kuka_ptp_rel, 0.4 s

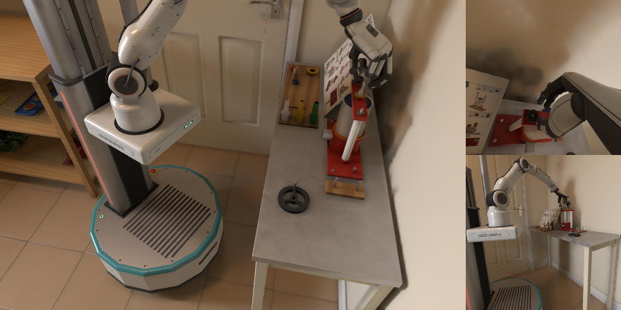R joints -43 33 71 -49 60 43, 657 459 1000, 1 0 -100, 100 0 1, 33, tips 16 42 175, 34 96 178, 9 96 178, -14 57 94, -30 56 85. Torso joints 458. Base. Camera 840 -542 1594, -40 57 -71, 82 57 -1

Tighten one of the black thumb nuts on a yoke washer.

PTP_REL {A1 -0.79, A2 -0.76, A3 1.14, A4 1.71, A5 -2.11, A6 -2.20}
GRIP(42.3)
SET_thumb({thumb_x 3.2, thumb_y -3.1, thumb_z 0.3})
SET_base({forward -0.2, left 0.0, turn_left 0.07})
